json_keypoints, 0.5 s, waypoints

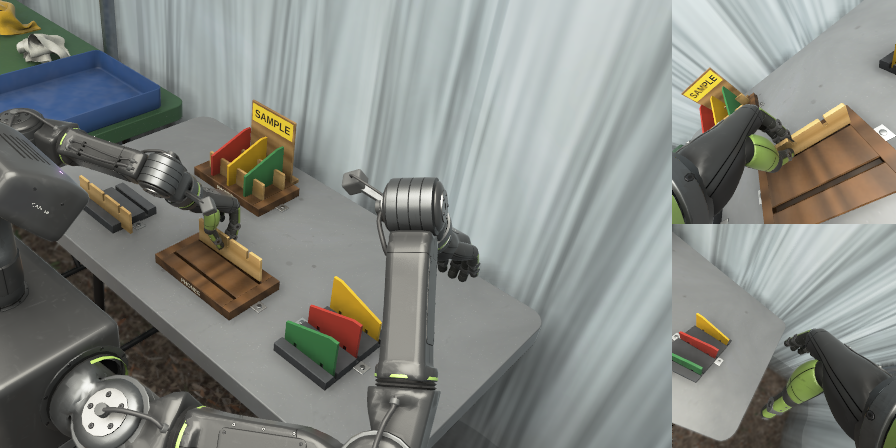R 446 -364 293, 0 0 -100, 100 0 0, 96, tips 15 -12 123, 21 106 124, 4 106 125, -13 107 122, -28 104 102. L 503 108 62, 7 -8 -99, -100 5 -7, 2, tips 15 -37 124, 23 -54 125, 6 -54 125, -10 -43 56, -22 -41 51. Base. Camera -253 -701 945, 65 47 -60, 64 -76 11
{"right": {"points": [445.8, -364.1, 412.7, 387.6, -363.8, 292.8, 503.6, -363.9, 292.5], "thumb": [15.0, -12.0, 123.1], "index": [21.1, 105.6, 124.2], "middle": [4.0, 106.3, 125.3], "ring": [-12.5, 106.7, 121.6], "little": [-28.1, 104.3, 102.2]}, "left": {"points": [495.0, 117.4, 181.3, 492.0, 108.2, 61.2, 513.7, 107.2, 62.7], "thumb": [15.1, -37.1, 124.0], "index": [23.2, -53.8, 125.4], "middle": [6.0, -53.9, 124.7], "ring": [-9.8, -43.5, 55.6], "little": [-21.8, -41.3, 50.7]}, "base": [0.0, 0.0, 0.000]}

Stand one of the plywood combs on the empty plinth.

{"left": {"points": [495.0, 117.7, 174.3, 493.7, 110.2, 54.1, 513.6, 109.3, 55.6], "thumb": [16.3, -47.8, 120.4], "index": [22.8, -48.5, 123.4], "middle": [5.6, -50.2, 123.2], "ring": [-9.9, -43.7, 55.4], "little": [-21.4, -41.3, 50.7]}, "base": [0.0, 0.1, 0.000]}
